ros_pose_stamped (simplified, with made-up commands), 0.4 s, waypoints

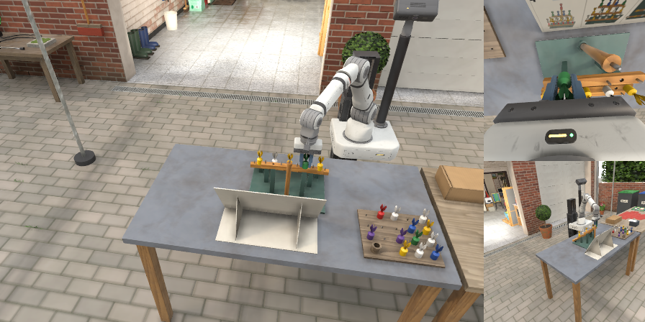R 571 -329 226, 0 1 -100, -5 -100 -1, 25. Base. Camera 1704 -462 1126, -78 -10 -62, -12 99 -1
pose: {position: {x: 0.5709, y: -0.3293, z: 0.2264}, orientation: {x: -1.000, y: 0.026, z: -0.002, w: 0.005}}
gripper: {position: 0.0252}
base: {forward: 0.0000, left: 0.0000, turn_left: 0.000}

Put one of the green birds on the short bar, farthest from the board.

pose: {position: {x: 0.5332, y: -0.4889, z: 0.2692}, orientation: {x: -1.000, y: 0.026, z: -0.001, w: 0.003}}
gripper: {position: 0.0174}
base: {forward: 0.0000, left: 0.0000, turn_left: 0.001}
